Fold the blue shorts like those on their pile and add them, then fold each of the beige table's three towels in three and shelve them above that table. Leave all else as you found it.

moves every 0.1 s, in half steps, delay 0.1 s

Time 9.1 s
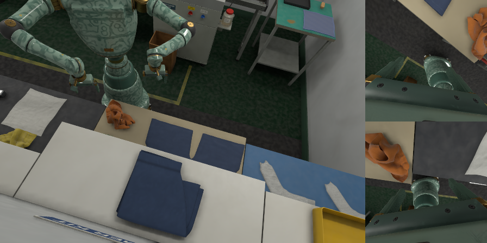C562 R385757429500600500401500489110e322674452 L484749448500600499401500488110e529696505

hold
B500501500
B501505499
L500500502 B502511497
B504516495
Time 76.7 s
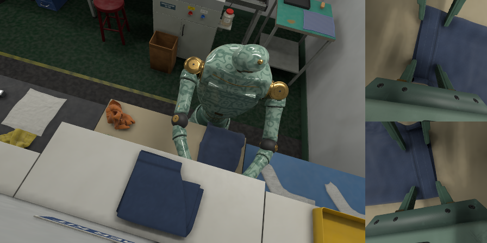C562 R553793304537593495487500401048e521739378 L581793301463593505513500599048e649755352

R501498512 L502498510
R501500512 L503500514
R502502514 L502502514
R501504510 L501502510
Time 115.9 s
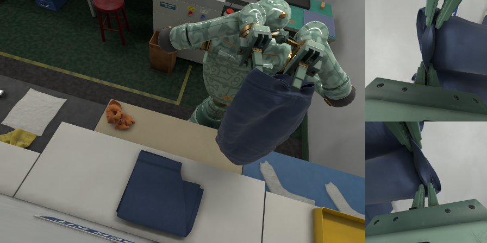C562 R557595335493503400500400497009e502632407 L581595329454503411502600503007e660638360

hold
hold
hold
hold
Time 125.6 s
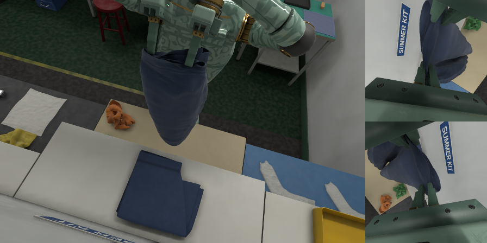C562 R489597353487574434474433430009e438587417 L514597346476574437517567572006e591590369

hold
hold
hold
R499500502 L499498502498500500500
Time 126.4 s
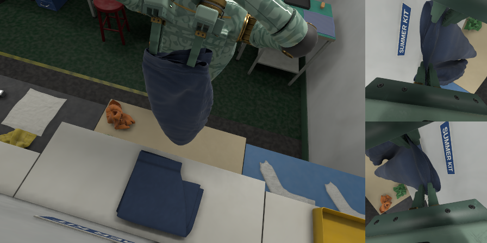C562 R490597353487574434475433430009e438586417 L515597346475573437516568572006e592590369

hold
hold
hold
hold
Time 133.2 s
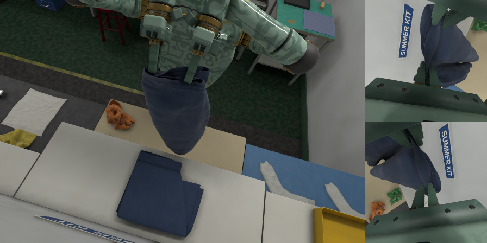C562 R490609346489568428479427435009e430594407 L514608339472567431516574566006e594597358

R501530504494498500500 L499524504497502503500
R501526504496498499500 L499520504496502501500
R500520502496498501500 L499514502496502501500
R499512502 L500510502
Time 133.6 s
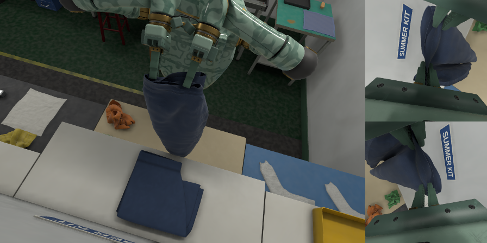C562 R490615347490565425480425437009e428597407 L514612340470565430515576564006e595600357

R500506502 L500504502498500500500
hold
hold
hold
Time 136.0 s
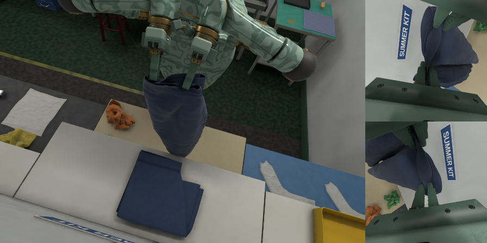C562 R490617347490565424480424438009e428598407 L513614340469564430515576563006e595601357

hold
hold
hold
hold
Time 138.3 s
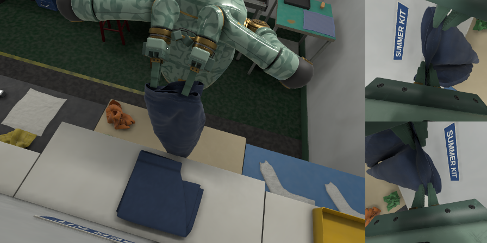C562 R490627347490563423481423439009e426604404 L514623340469563429515577562006e596608354

R500546500498498500500 L502546501
R502544500498498500500 L502542501
R500540498 L500540500498500500500e499536490
R499538496496500501500 L500538498496502501500e500536492
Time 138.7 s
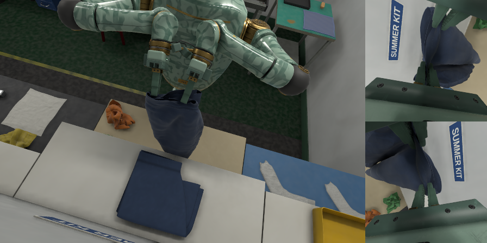C562 R490637346491562422482422440009e425610402 L514634340468562429516578561006e597614352

R498536492494498501500 L499536496494502501500e504534493
R496536485492498502500 L497534486492502502500e502540493
R492536475490498502500 L494534475490502502500
R489532466490498502500 L489532466490502502500
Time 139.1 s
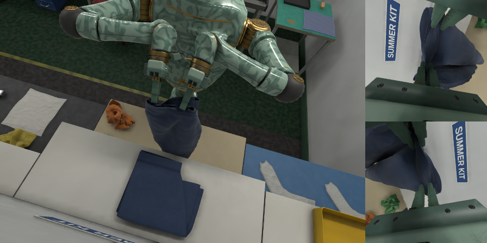C562 R490645344491559420483420443009e424617401 L514642338466559427515580558006e598622351

R487530458490498502500 L487530458490502502500
R488526454490500502500 L486526454490502502500
R488522454490500502500 L488522454488502503500
R489516455492498502500 L488514454488502503500
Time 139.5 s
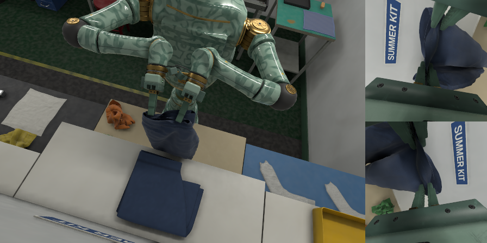C562 R487652335490553416485416448009e423627400 L511649329465554424515584553006e598633350

R489510457492498502500 L489510455491502504500
R487506458490498502500 L487506458491502504500
R487506458490498502500 L488504460490502502500
R489506457490498502500 L488502460490502502500
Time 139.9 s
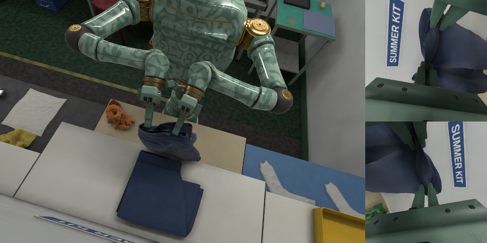C562 R485655325490548413488412453009e423632399 L508652319463548421513587547006e599639350

R489504457490498502500 L487504458490502502500
R489502455492498502500 L487504456490502502500
R487502456492498502500 L486502454490502502500
R486502454490498502500 L488500454491502504500
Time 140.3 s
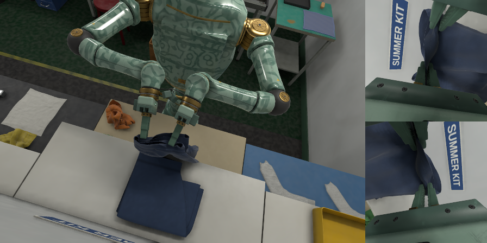C562 R482656316491542410490410459009e423635399 L505653310461543418513590541006e598642350

R486500454490498502500 L488500454491502504500
R488500454492498502500 L486500454488502503500
R488500454492498502500 L486498454488502503500
R489500455492498502500 L487498456490502502500
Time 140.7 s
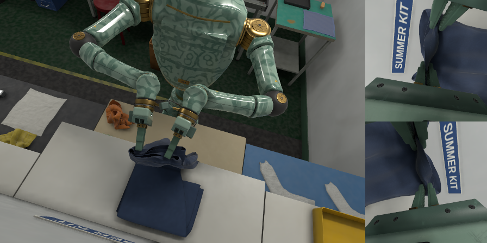C562 R479657305491536407492407464009e425637398 L503654299459536416512593535006e596643350

R488498462492498502500 L490498461492502502500
R491498471494498501500 L493496471
R496498483496500501500 L493496481496500501500
R498498492498500500500 L498496492496500501500
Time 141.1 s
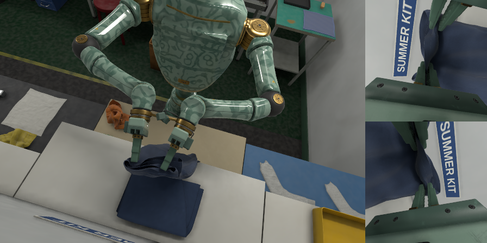C562 R477657296492532405494405469009e427639396 L500654290458532415511595530006e594644350

hold
hold
L500498500
hold
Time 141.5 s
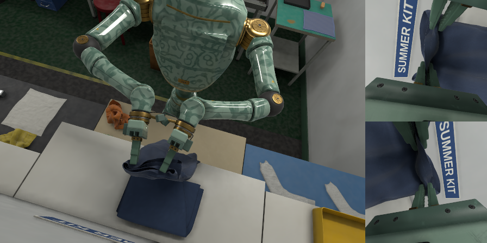C562 R476657295492531405494405470009e427639396 L500654289458531415511595529006e594644350

hold
hold
hold
hold
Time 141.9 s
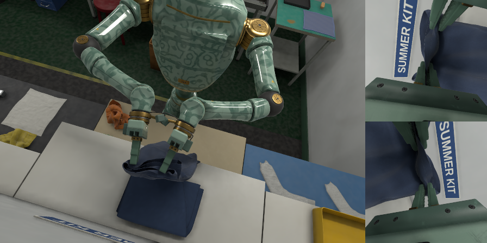C562 R476657295492531405494405470009e427639396 L500654289458531415511595529006e594644350

hold
hold
hold
hold
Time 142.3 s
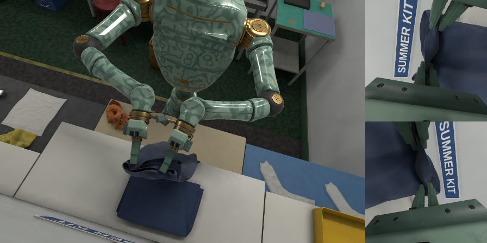C562 R476657295492531405494405470009e427639396 L500654289458531415511595529006e594644350

hold
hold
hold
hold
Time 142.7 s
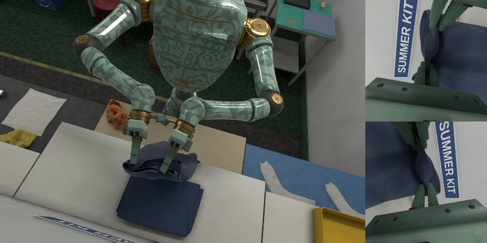C562 R476657295492531405494405470009e427639396 L500654289458531415511595529006e594644350

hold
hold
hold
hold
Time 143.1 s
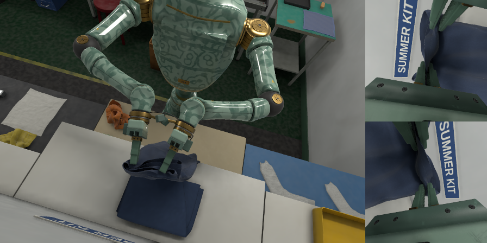C562 R476657295492531405494405470009e427639396 L500654289458531415511595529006e594644350

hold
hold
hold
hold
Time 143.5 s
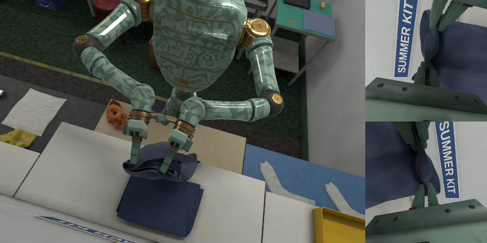C562 R476657295492531405494405470009e427639396 L500654289458531415511595529006e594644350

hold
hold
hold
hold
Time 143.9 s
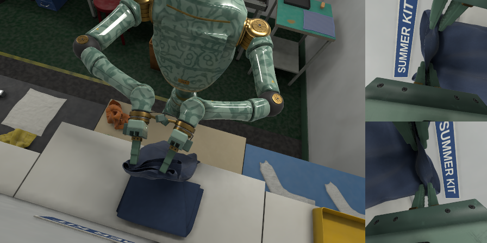C562 R476657295492531405494405470009e427639396 L500654289458531415511595529006e594644350

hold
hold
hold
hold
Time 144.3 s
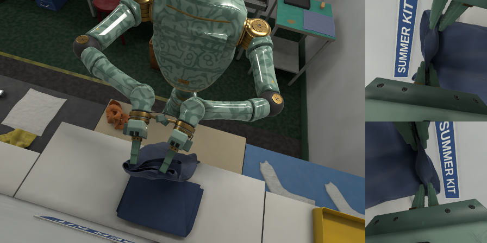C562 R476657295492531405494405470009e427639396 L500654289458531415511595529006e594644350

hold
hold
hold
R499504496498500500500 L497502497
R496508491496500501500 L496508491497502503500
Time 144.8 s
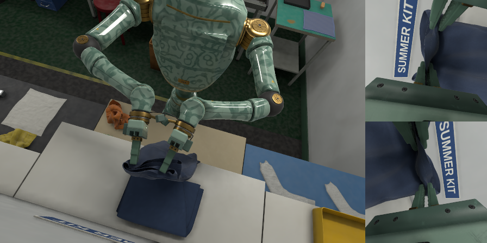C562 R476657295492531405494405470009e427639396 L500654289458531415511595529006e594644350

R494516483496500501500 L494516483495502503500
R490520478494498501500 L492520477494502501500
R489520474494498500500 L489520474492502502500
R489520472494498500500 L487518472493500504500
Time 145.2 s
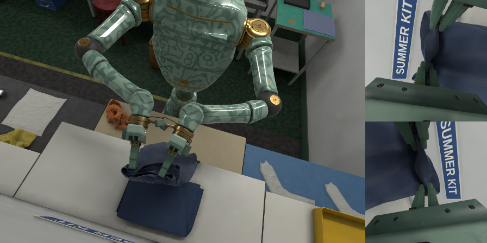C562 R475660292492528404495404472009e428641396 L499657285457529414510596527006e592646350

R489520472494498501500e513508493 L488518470493500504500e484506500
R489516472492500502500 L490516469492502502500e484504500
R488514470492500502500 L488512470492502502500
R490512469494498501500 L488510470493502504500
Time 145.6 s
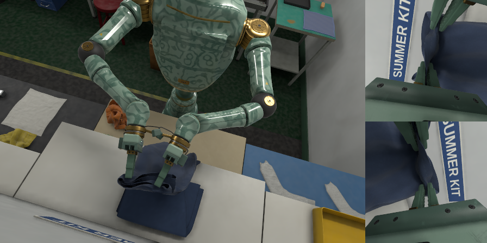C562 R472664285493523403496403477009e431644394 L496661279456523413508597522006e589648350

R488508470494498500500 L488508470493502504500
R486504470494498500500 L488504468492502502500
R488500468492498502500 L487500466492502502500
R487498466492500502500 L487496464493500504500
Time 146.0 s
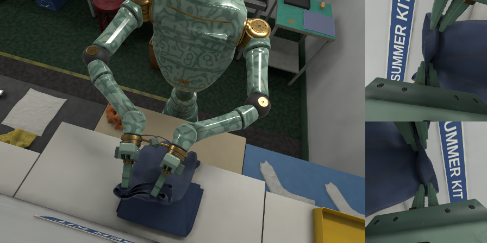C562 R470667278494519402496402482009e434646393 L493664272454519413507598518006e584650351

R486498462494500501500 L486494462493500504500
R483496459494500501500 L485494458492502502500
R483494459494498501500 L483494459492502502500
R486494462492498502500 L484494463492500502500
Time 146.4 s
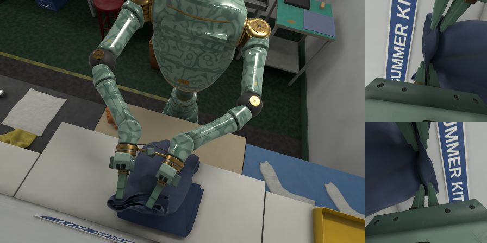C562 R467666270495514401498401486009e441647390 L490663263453514413505599513006e576650352

R488494470492500502500 L488492470492500502500
R493494479494500501500 L492490477492502502500
R497488488 L497486486
R499482494498500500500 L500480494
